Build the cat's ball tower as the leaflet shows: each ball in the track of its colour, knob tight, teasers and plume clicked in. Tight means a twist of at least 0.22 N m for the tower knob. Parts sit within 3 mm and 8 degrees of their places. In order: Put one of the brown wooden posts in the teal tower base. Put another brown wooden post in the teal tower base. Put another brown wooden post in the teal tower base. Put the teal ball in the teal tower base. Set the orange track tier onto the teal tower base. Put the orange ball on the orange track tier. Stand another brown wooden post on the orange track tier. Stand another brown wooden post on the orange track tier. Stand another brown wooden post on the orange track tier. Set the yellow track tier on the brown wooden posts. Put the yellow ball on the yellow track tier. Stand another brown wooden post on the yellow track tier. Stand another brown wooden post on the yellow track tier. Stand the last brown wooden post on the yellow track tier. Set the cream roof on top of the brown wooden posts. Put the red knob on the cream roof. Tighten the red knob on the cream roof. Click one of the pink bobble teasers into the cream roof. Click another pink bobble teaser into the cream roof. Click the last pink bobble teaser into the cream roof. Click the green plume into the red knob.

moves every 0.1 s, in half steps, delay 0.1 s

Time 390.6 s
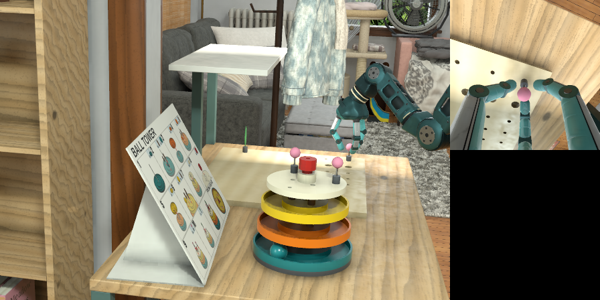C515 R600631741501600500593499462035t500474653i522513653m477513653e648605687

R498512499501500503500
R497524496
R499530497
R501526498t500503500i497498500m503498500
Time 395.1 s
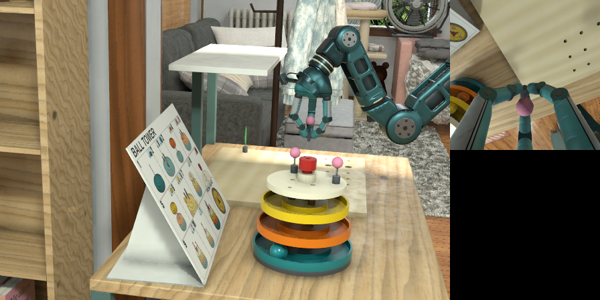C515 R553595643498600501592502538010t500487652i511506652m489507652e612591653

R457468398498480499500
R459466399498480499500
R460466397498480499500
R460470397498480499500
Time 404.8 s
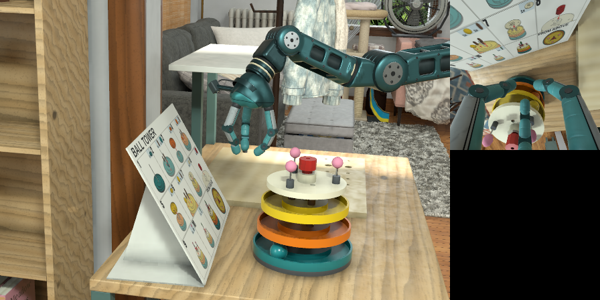C515 R513594592493600496581508558035t500474653i522513652m478513652e591555626

R500538500e500540500
R500522500
hold
hold
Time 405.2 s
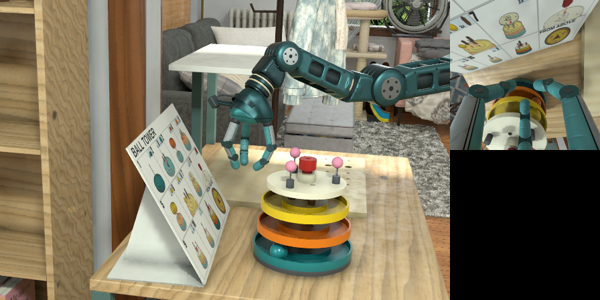C515 R513602592494600496581507558035t500474653i522513652m478513652e591563626

hold
hold
R500502504502502501500
R500508521502504501500
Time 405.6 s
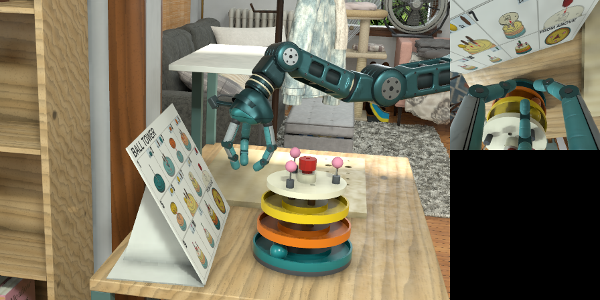C515 R513601592493600496581508558035t500474653i522513652m478513652e591562626

R500516538503508499500
R499526565504512500500
R500530584505516503500
R504536599504520505500
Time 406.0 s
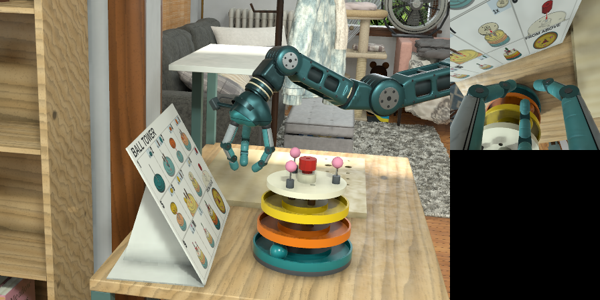C515 R513605601493600499585507553035t500474653i522513652m478513652e591569629

R507538606504522509500
R512540609504524509500
R517540609505524512500
R517536609505524512500
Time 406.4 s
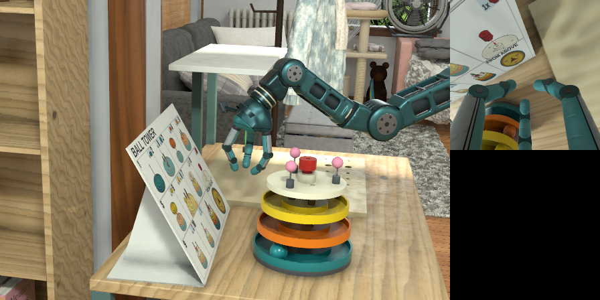C515 R514613623486599503591511539035t500474653i522513652m478513652e595586639

R519538610505524512500
R516532610503522511500
R515530612503522511500
R512524613504522509500
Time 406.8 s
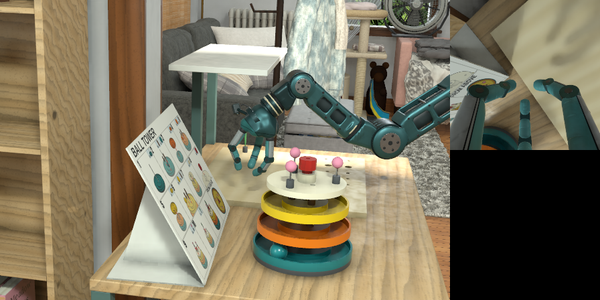C515 R517620646479597508595519524035t500474653i522513652m478513652e602600649

R510522612502524508500
R508518613501522507500
R505518614500522504500
R502516615500522504500
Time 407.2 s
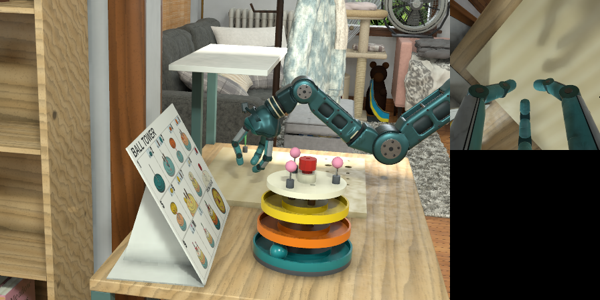C515 R519624670475596513597524509035t500474653i522513652m478513652e607606658

R501516616498522504500
R502514615498520504500
R501510616498518504500
R502510615498518504500
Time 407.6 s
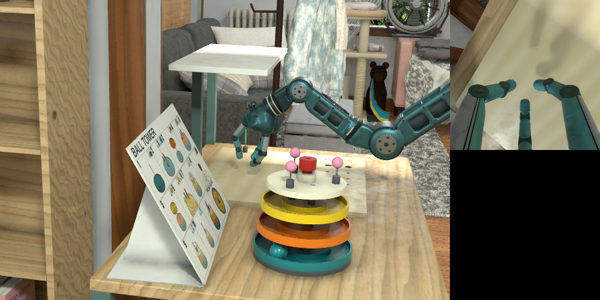C515 R519627694475596515596526494035t500474653i522513652m478513652e608606669

R502510615498520504500
R502510615498520504500
R502510615498518504500
R503506617499518506500
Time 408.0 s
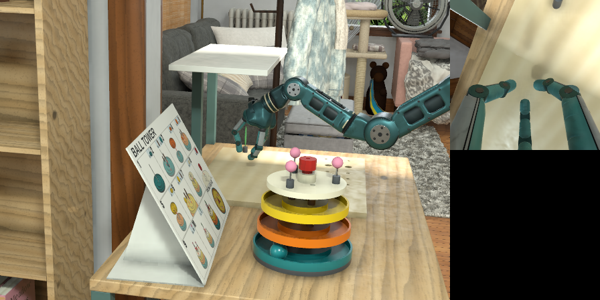C515 R520629717475595517594528480035t500474653i522513652m478513652e608602679

R504504616499518506500
R502502607500518509500
R500502598500516509500
R497500582500514509500
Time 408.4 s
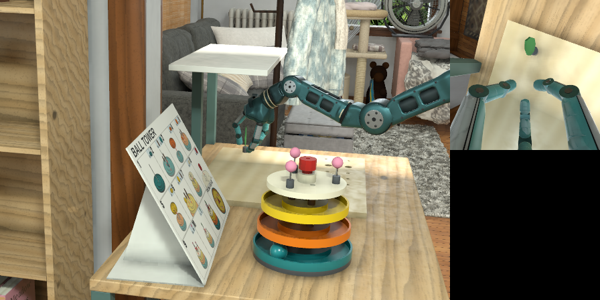C515 R520630741473594519589532468035t500474653i522513652m478513652e607595691

R496498566500512509500
R498498551500510509500
R501500541498508508500
R498502529494508506500
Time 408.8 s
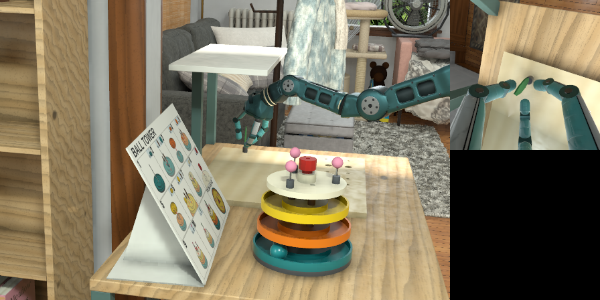C515 R519630754469593520584537461035t500474653i522513652m478513652e607587698

R500504518494506503500
R501502507496504503500
hold
hold
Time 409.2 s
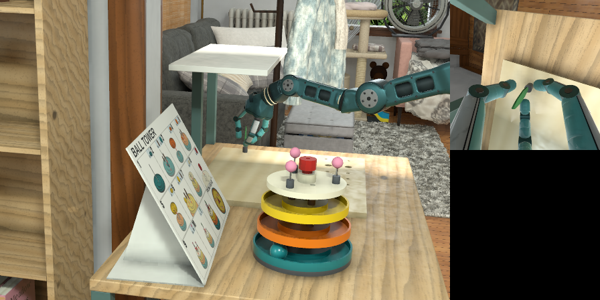C515 R519631757467593518582537456035t500474653i522513652m478513652e606583701

hold
hold
R498500499
R496500498
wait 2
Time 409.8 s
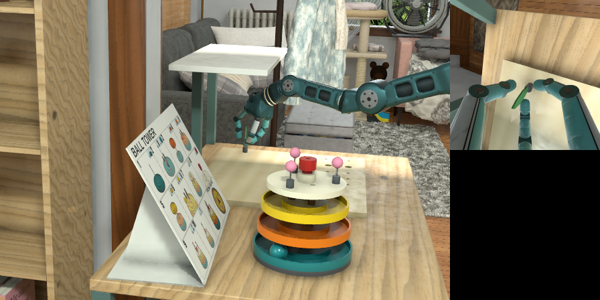C515 R519631757467593518582537456035t500474653i522513652m478513652e606583701

hold
R501512498498498499500
R500522496
R499526497
R499524497t500503500i498499500m502499500
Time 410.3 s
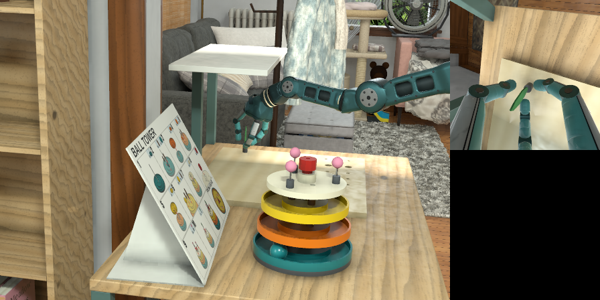C515 R519633757468593517582537457035t500474653i522513652m478513652e606582701

R500518500t500505500i496498500m504498500
R500514500t500505500
Rt500505500i496498500m504498500
R500502500t500505500i496498500m504498500
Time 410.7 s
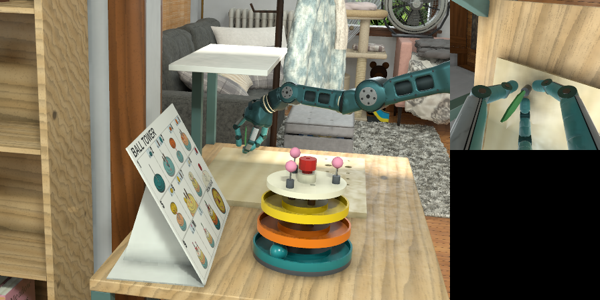C515 R519637756468593517582537457028t500478653i520511652m481511652e605581701

Rt500505500i496498500m504498500
Rt500505500i496498500m504498500
Rt500505500i496498500m504498500
Rt500505500i496498500m504498500
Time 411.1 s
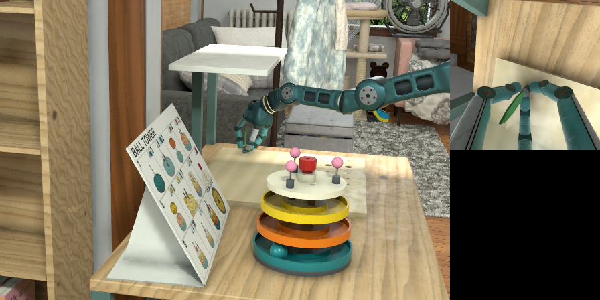C515 R519637756468593517582537457017t500484653i515509652m485509652e605581701

Rt500501500i499500500m504498500
Rt500503498i496498498m503498498
Rt500509495i489494494m510494494
R500500500t500512494i486492492m513493492
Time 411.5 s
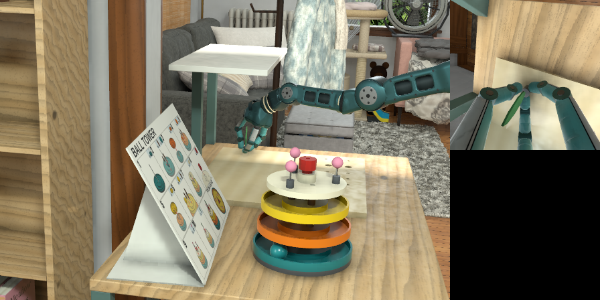C515 R519637756468593517582537457014t500486653i514508653m487508653e605581701

R500496500
R500490500t500510495
R500482500
R500478500
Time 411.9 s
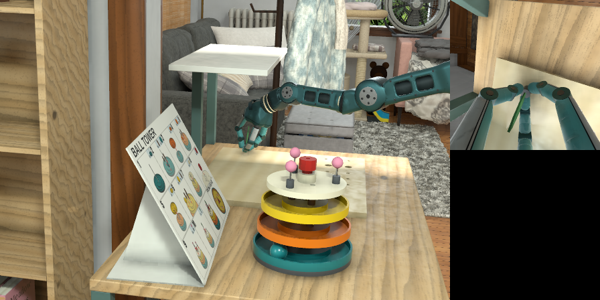C515 R519636756468593517582537457011t500488652i513508652m488507652e606581701

R500484500
hold
R500498500
hold
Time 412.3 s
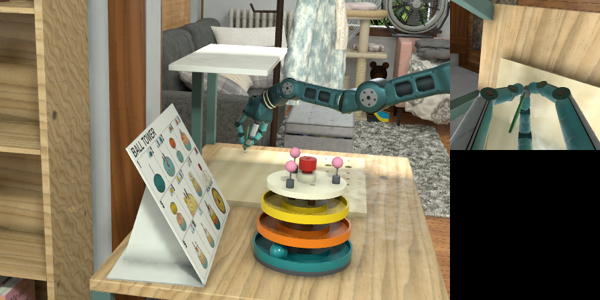C515 R519633756468593517582537457011t500488652i513508652m488507652e606582701

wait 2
R500488500
R500478496499500502500
R501474473496494503500
R503478447495488502500
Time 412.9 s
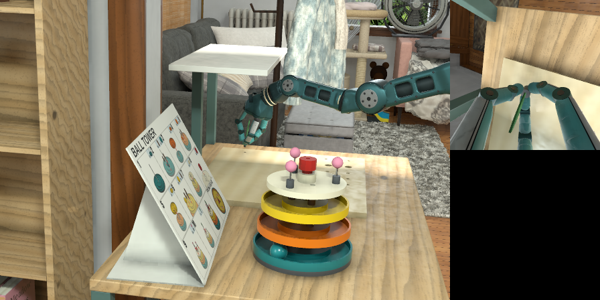C515 R519631756467593517582537456011t500488652i513508652m488507652e606583701

R507478420496482500500
R511478399495478497500t500510495i484491491m515492492
R515480388497476494500t500512494i483490489m516491490
R517480387499474493500t500513493i481489488m518491489
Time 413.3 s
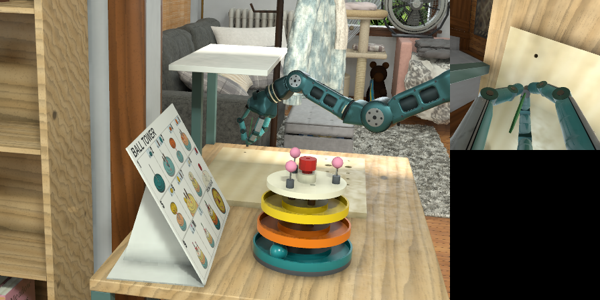C515 R520626738466593509587536467010t500488652i513507652m488507652e609594694

R520480386499474493500m518491489
R520478386499476493500m518491489
R518478385500476491500m518491489
R518480385500476491500
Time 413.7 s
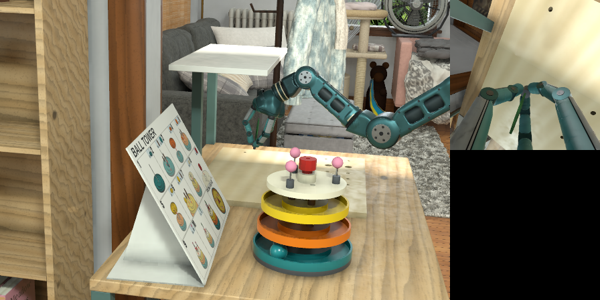C515 R525621715469595504593532483010t500488652i513507652m488507652e612603685

R518480385499474493500
R518478385501474494500
R517478387502474492500
R517478387502474492500
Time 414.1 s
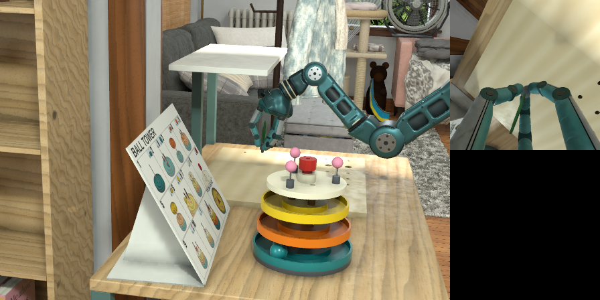C515 R529617691472596501596528500010t500488652i513507652m488507652e611607676

R516476386500472491500
R516474386500472491500m518491489
R516474386500472491500m518491489
R515474388502472492500m518491489
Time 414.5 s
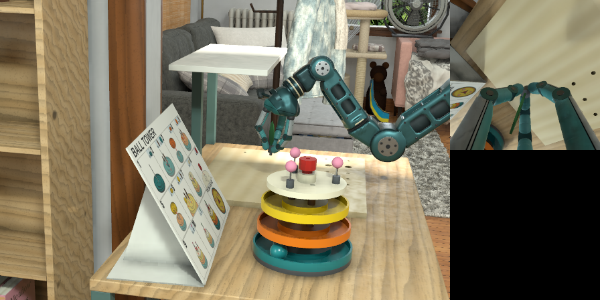C515 R533612668478598497596522519010t500488652i513507652m488507652e609607667

R513472387502472492500m518491489
R513468387502470492500m518491489
R513468387500470491500i481490488m518491489
R512466388503470490500m518491489
